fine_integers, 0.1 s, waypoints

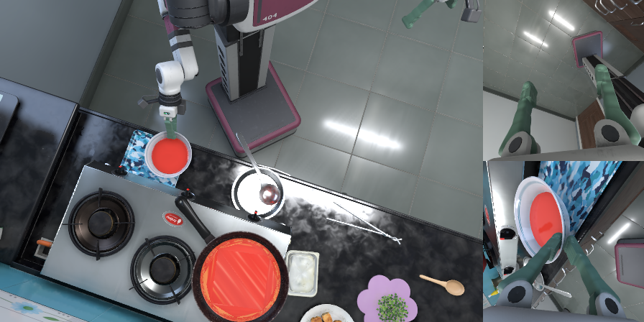R 161 -396 75, 55 -36 -76, -63 42 -65, 5. L 271 286 437, 0 0 -100, 0 -100 0, 100. Camera 498 -311 1201, -14 7 -99, 44 90 0
16140,-39614,7539,-12572,23537,-8724,456,27085,28643,43706,31413,4,-4,10000

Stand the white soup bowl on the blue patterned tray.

14497,-42073,6853,-11088,24551,-9230,16,27013,28721,43675,31411,3,2,10000
